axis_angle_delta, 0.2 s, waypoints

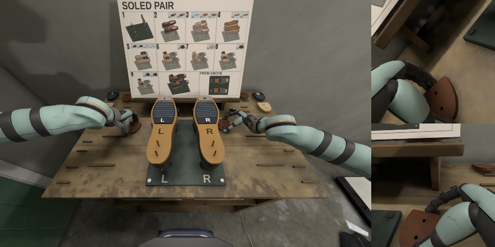R 583 -172 12, 15 70 -69, 96 -26 -5, 81, tips 15 -7 104, 20 62 107, 4 129 86. L 561 224 11, 1 0 -100, -99 13 -1, 58, tips 12 -4 104, 18 -74 105, 3 -75 105. Base. Head 0 33. Camera 236 0 419, 64 0 -76, 0 -100 0

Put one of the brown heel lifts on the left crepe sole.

right position: 0.0 0.1 0.5; rotation: -0.86 0.44 0.25 0.1; gripper: 7.5; thumb: -0.4 0.4 0.0; index: 0.0 -0.2 0.0; middle: 0.0 0.0 0.0
left position: -0.1 0.0 -0.3; rotation: 0.11 0.99 -0.08 0.3; gripper: 4.3; thumb: 0.0 -0.4 0.0; index: 0.0 0.2 0.0; middle: 0.0 0.1 0.0
head: -0.2 -0.2
